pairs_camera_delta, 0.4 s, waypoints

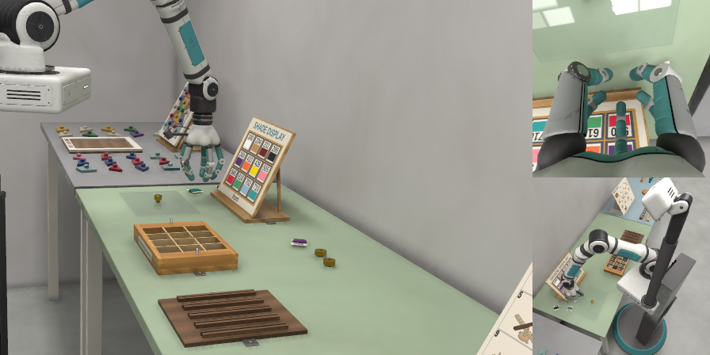R -192 -8 2138, -6 98 21, 65 -12 75, 52, tips 0 -34 146, 32 -10 146, 20 28 147, -20 28 147, -32 -10 146. Base. Camera 1394, 6 -98 -21

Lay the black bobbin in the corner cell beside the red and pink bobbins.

position x=+4 y=-25 z=+120 rotation rx=+1.0 ry=-7.1 rz=-1.7 grip=+1 thumb thumb_x=+0 thumb_y=+0 thumb_z=+0 index index_x=+0 index_y=+0 index_z=+0 middle middle_x=+0 middle_y=+0 middle_z=+0 ring ring_x=+0 ring_y=+0 ring_z=+0 little little_x=+0 little_y=+0 little_z=+0 | base forward=+0 left=+0 turn_left=+0.0
